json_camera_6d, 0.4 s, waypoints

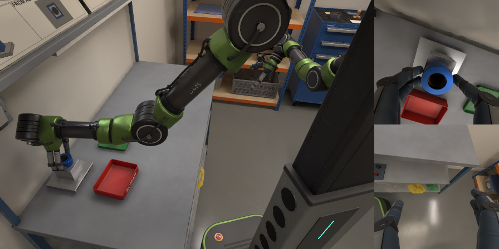R 362 -261 1323, -54 39 74, 16 -82 54, 126, tips 0 -75 146, 12 74 147, -12 74 147. L -456 133 891, -2 76 65, -5 -65 76, 55, tips 0 38 145, 12 -34 147, -12 -34 147. Base. Camera 796, 2 -75 -66
{"right": {"position": [0.362, -0.261, 1.323], "rotation": [-0.824, -0.414, -0.386, 0.158, -0.823, 0.545], "gripper": 0.126, "thumb": [0.000, -0.075, 0.146], "index": [0.012, 0.074, 0.147], "middle": [-0.012, 0.074, 0.147]}, "left": {"position": [-0.456, 0.133, 0.891], "rotation": [-0.998, 0.017, -0.057, -0.054, -0.652, 0.756], "gripper": 0.055, "thumb": [0.000, 0.038, 0.145], "index": [0.012, -0.034, 0.147], "middle": [-0.012, -0.034, 0.147]}, "base": [0.000, 0.000, 0.000]}

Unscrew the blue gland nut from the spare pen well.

{"right": {"position": [0.362, -0.261, 1.324], "rotation": [-0.824, -0.414, -0.387, 0.159, -0.824, 0.544], "gripper": 0.126, "thumb": [0.000, -0.075, 0.146], "index": [0.012, 0.074, 0.147], "middle": [-0.012, 0.074, 0.147]}, "left": {"position": [-0.457, 0.132, 0.892], "rotation": [-0.710, -0.474, 0.520, 0.704, -0.463, 0.539], "gripper": 0.047, "thumb": [0.000, 0.033, 0.146], "index": [0.012, -0.030, 0.147], "middle": [-0.012, -0.031, 0.147]}, "base": [0.000, 0.000, 0.000]}
